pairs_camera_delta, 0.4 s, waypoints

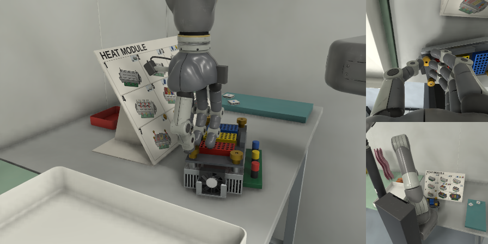R 20 33 623, 0 93 36, 44 -32 84, 11, tips 0 -20 176, 30 17 178, 0 14 177, -30 17 178. Base. Camera 361, 0 -94 -35

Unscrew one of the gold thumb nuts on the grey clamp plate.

position x=-1 y=+6 z=+2 rotation rx=-0.1 ry=-50.5 rz=-18.9 grip=+10 thumb thumb_x=+0 thumb_y=+0 thumb_z=+0 index index_x=+0 index_y=+0 index_z=+0 middle middle_x=+0 middle_y=+10 middle_z=+5 ring ring_x=+0 ring_y=+0 ring_z=+0 | base forward=+0 left=+0 turn_left=+0.0
